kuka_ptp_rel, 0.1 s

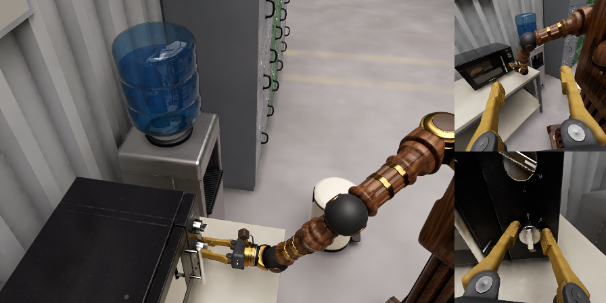R joints 85 1 -26 76 51 65 -148, 566 -544 978, 64 -77 0, -72 -59 -36, 37. L joints 142 49 26 127 43 -40 55, 363 75 1259, -2 -99 -17, -99 0 12, 100. Torso joints 529. Camera 885 12 1945, -44 -58 -68, -78 63 -3

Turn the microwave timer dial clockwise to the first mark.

R: PTP_REL {A1 0.45, A2 1.27, A3 1.64, A4 0.18, A5 -1.89, A6 1.35, A7 8.92}
R: GRIP(0.0)
